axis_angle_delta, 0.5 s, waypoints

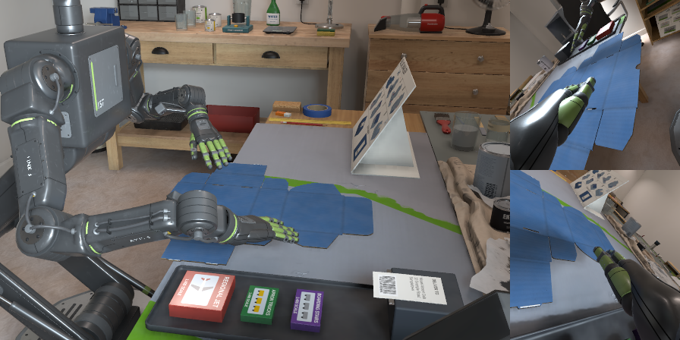R 510 -296 748, 11 21 -97, 58 78 23, 28, tips 57 103 74, 27 143 96, 4 150 107, -17 141 102, -39 120 89. L 286 159 747, 9 -18 -98, -55 81 -20, 29, tips 55 -104 74, 26 -141 101, 4 -154 102, -17 -145 97, -39 -120 89. Base. Camera 674 -1202 1324, -16 91 -38, 98 17 0

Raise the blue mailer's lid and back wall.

right position: 4.8 -1.4 -2.8; rotation: 0.27 -0.23 0.94 19.4; gripper: 2.7; thumb: -0.4 0.2 0.0; index: 0.0 0.0 0.0; middle: 0.0 0.3 -0.4; ring: 0.0 0.0 -0.1; little: 0.0 0.2 -0.3
left position: -4.4 -3.9 -3.1; rotation: -0.23 -0.15 -0.96 20.5; gripper: 2.9; thumb: -0.1 0.0 0.0; index: 0.0 -0.2 -0.3; middle: 0.0 0.0 0.0; little: 0.0 -0.2 -0.2
base: 0.0 0.0 0.0
